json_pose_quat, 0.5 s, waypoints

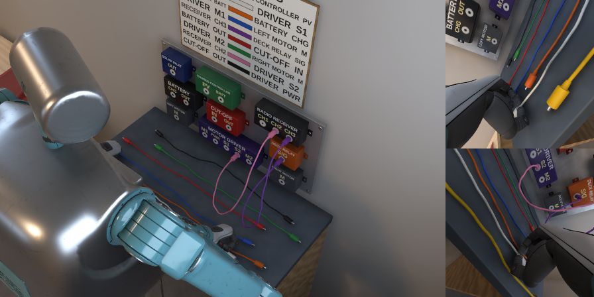R 316 -194 -1, 3 -37 -93, 100 0 3, 0, tips 18 36 106, 19 54 108, 6 44 72. L 336 322 -2, 5 37 -93, -100 4 -4, 0, tips 18 -36 105, 19 -54 107, 6 -44 72. Base. Camera -295 -671 1308, 52 42 -74, 64 -77 0
{"right": {"position": [0.316, -0.194, -0.001], "rotation": [0.145, 0.697, 0.692, -0.122], "gripper": 0.000, "thumb": [0.018, 0.036, 0.106], "index": [0.019, 0.054, 0.108], "middle": [0.006, 0.044, 0.072]}, "left": {"position": [0.336, 0.322, -0.002], "rotation": [0.151, -0.682, 0.706, 0.116], "gripper": 0.000, "thumb": [0.018, -0.036, 0.105], "index": [0.019, -0.054, 0.107], "middle": [0.006, -0.044, 0.072]}, "base": [0.000, 0.000, 0.000]}

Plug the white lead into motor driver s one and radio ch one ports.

{"right": {"position": [0.316, -0.194, 0.027], "rotation": [0.145, 0.696, 0.692, -0.123], "thumb": [0.018, 0.039, 0.105], "index": [0.019, 0.050, 0.106], "middle": [0.007, 0.044, 0.066]}, "left": {"position": [0.336, 0.322, 0.026], "rotation": [0.151, -0.683, 0.705, 0.115], "thumb": [0.018, -0.037, 0.106], "index": [0.019, -0.053, 0.107], "middle": [0.006, -0.044, 0.068]}}
